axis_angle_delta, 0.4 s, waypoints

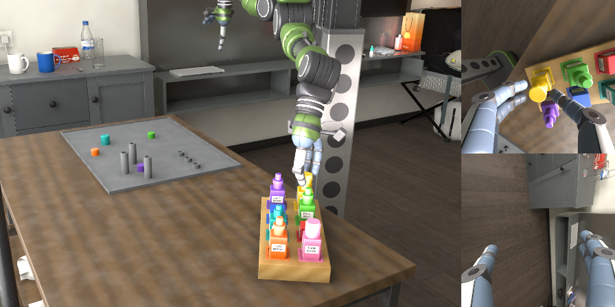R 225 -539 275, 26 -58 -77, 31 -71 63, 126, tips 0 -75 146, 12 74 147, -12 74 147. L 119 602 119, -10 -15 -98, 57 80 -18, 35, tips 0 27 145, 12 -25 146, -12 -26 147. Base. Camera 430 1627 574, -12 -92 -36, -99 12 2

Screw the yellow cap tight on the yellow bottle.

right position: 0.0 0.0 0.0; rotation: 0.02 0.38 0.93 0.6
left position: 0.1 0.1 0.1; rotation: -0.04 0.04 1.00 18.4; gripper: 3.5; thumb: 0.0 0.0 0.0; index: 0.0 0.0 0.0; middle: 0.0 0.0 0.0
base: 0.0 0.0 -0.1
